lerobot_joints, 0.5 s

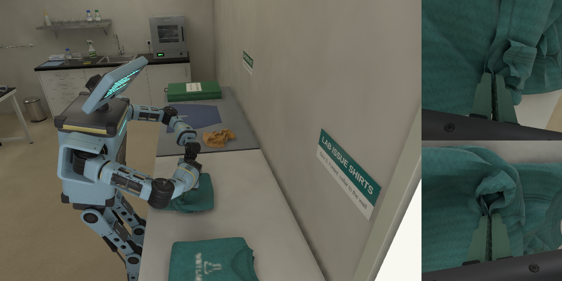R joints 82 23 -95 89 91 -81 -30, 384 -72 49, -34 8 -94, -94 -9 34, 3. L joints 84 27 -98 90 -87 77 -27, 385 100 41, -34 -11 -94, -94 -1 34, 4. Torso joints 495. Base. Camera 476 -1204 1042, 6 86 -50, 100 -8 -3
{"right_j1.pos": 82.2, "right_j2.pos": 23.1, "right_j3.pos": -94.6, "right_j4.pos": 88.5, "right_j5.pos": 91.4, "right_j6.pos": -80.9, "right_j7.pos": -30.0, "right_grip.pos": 3, "left_j1.pos": 83.9, "left_j2.pos": 27.3, "left_j3.pos": -98.4, "left_j4.pos": 90.2, "left_j5.pos": -86.6, "left_j6.pos": 76.6, "left_j7.pos": -27.3, "left_grip.pos": 4, "t1.pos": 495.0, "forward.pos": 0.0, "left.pos": 0.0, "turn_left.pos": 0.0}

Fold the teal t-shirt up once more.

{"right_j1.pos": 83.7, "right_j2.pos": 24.5, "right_j3.pos": -94.8, "right_j4.pos": 92.5, "right_j5.pos": 90.7, "right_j6.pos": -80.5, "right_j7.pos": -27.3, "right_grip.pos": 4, "left_j1.pos": 85.2, "left_j2.pos": 28.7, "left_j3.pos": -98.2, "left_j4.pos": 94.1, "left_j5.pos": -87.7, "left_j6.pos": 76.5, "left_j7.pos": -24.4, "left_grip.pos": 5, "t1.pos": 494.9, "forward.pos": 0.0, "left.pos": 0.0, "turn_left.pos": 0.0}
